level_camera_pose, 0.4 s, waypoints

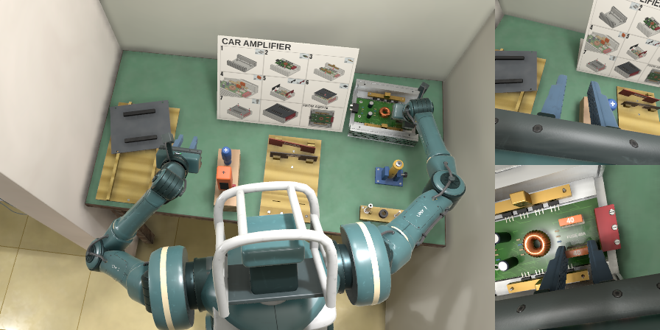R 498 1493 732, 7 94 33, 98 -1 -18, 28. L -185 1246 545, 12 58 81, 99 -1 -15, 30. Base. Camera 1539, -1 93 35, 100 2 0
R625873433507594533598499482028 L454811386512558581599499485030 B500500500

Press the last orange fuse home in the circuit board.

R625876433507594533598499482000 L454812387512558580599499485030
